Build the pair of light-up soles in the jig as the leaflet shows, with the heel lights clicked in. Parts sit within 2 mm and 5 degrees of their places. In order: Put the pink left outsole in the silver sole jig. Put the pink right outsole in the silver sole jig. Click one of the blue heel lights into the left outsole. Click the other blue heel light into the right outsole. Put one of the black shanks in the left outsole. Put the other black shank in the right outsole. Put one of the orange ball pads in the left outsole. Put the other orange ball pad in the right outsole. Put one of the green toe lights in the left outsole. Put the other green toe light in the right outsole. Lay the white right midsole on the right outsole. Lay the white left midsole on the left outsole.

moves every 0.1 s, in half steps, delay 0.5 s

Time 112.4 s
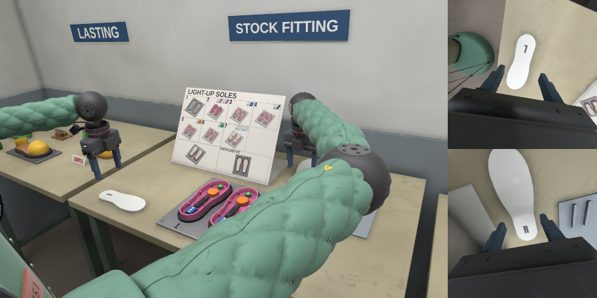C524 R555635491500600500582500442071e547570364 L401618476500600500550500587071e277573455

hold
R499498496500500500478
R499498496
hold
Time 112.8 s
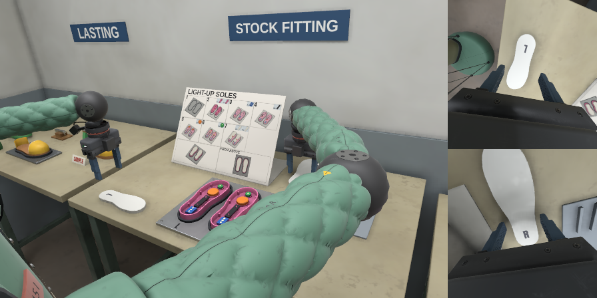C524 R555641491500600500582500442071e546573364 L401618476500600500550500587071e277573455

hold
hold
hold
hold
hold
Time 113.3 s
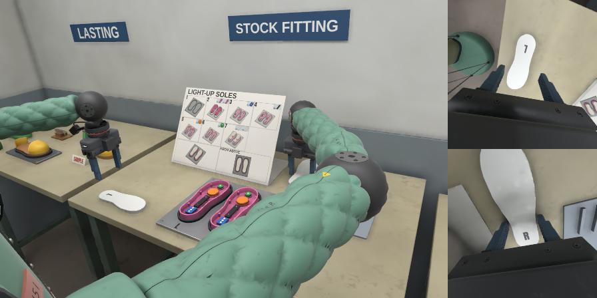C524 R555642491500600500582500442053e546574364 L401618476500600500550500587071e277573455

R499472497
R499448496
R496426492
R488428484500502500500
R470438461500504500500
R452456439500508500500
R435476419500510500500
R422490407499510502500
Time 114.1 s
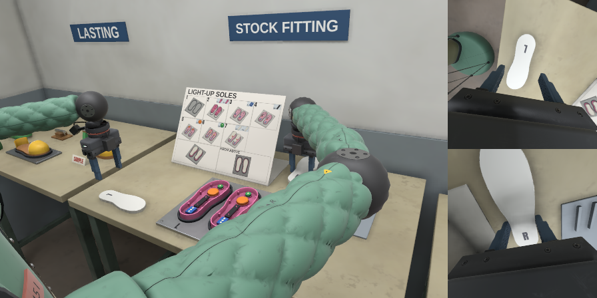C524 R555637491500600500582500442052e547571364 L401618476500600500550500587071e277573455

R411498401499510502500
R405498408
R397498414
R395498421497496501500
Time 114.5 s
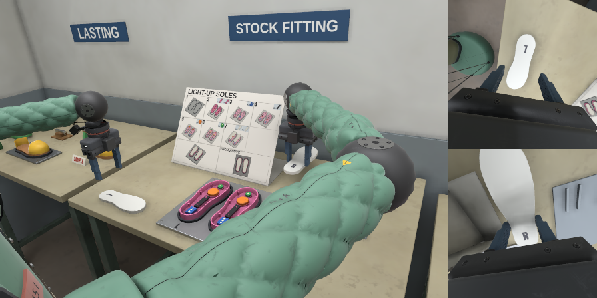C524 R550626484501600500580500440052e554565356 L401618476500600500550500587071e277573455

R388500423497492501500
R391498425497490501500
R397498428499490502500
R406502433499490502500
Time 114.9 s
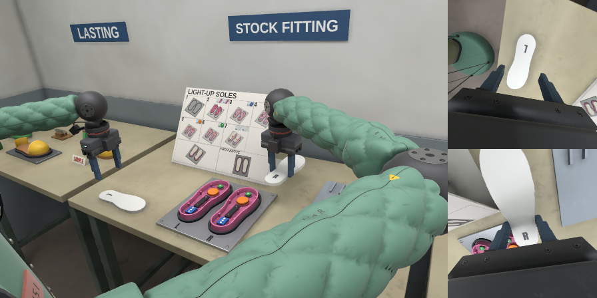C524 R533625466501600501576500435052e564564343 L401618476500600500550500587071e277573455

R426516448499492502500
R450530466
R476538482500498500500
R490534493
